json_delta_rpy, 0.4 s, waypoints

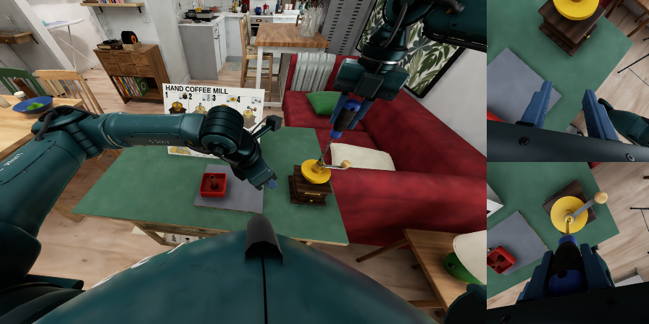R 466 -205 1169, -3 5 -100, -34 -94 -4, 32. L 364 -36 1055, 23 -45 -86, -89 -46 0, 40. Base. Head 5 48. Camera 108 7 1395, 67 6 -74, 9 -100 0

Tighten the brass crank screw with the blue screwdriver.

{"right": {"position": {"x": 0.1, "y": -0.3, "z": -0.5}, "rotation": {"roll": -1.2, "pitch": -0.6, "yaw": 40.8}, "grip": 0.00}, "left": {"position": {"x": -0.2, "y": 0.1, "z": -0.4}}}
